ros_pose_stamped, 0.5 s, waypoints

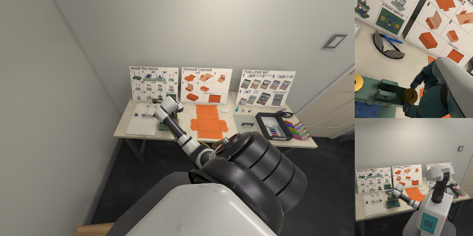R 469 -404 131, -1 0 -100, 46 -89 0, 16, tips 14 24 124, 16 67 125, 7 44 64, -10 41 58, -22 39 53. Base. Head -41 51. Camera 48 -54 763, 47 -42 -78, -66 -75 0
pose: {position: {x: 0.4688, y: -0.4039, z: 0.1306}, orientation: {x: -0.972, y: -0.235, z: 0.005, w: 0.001}}
gripper: {position: 0.0164}
thumb: {thumb_x: 0.0136, thumb_y: 0.0239, thumb_z: 0.1243}
index: {index_x: 0.0155, index_y: 0.0669, index_z: 0.1249}
middle: {middle_x: 0.0066, middle_y: 0.0437, middle_z: 0.0644}
ring: {ring_x: -0.0097, ring_y: 0.0406, ring_z: 0.0581}
little: {little_x: -0.0218, little_y: 0.0394, little_z: 0.0528}
base: {forward: 0.0000, left: 0.0000, turn_left: 0.000}
head: {pan: -0.723, tilt: 0.888}

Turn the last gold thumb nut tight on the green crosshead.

pose: {position: {x: 0.4696, y: -0.4035, z: 0.1319}, orientation: {x: -0.720, y: -0.694, z: 0.003, w: 0.001}}
thumb: {thumb_x: 0.0157, thumb_y: 0.0256, thumb_z: 0.1242}
index: {index_x: 0.0155, index_y: 0.0692, index_z: 0.1249}
middle: {middle_x: 0.0066, middle_y: 0.0432, middle_z: 0.0742}
ring: {ring_x: -0.0097, ring_y: 0.0405, ring_z: 0.0663}
little: {little_x: -0.0209, little_y: 0.0393, little_z: 0.0597}
base: {forward: -0.0002, left: 0.0001, turn_left: 0.000}
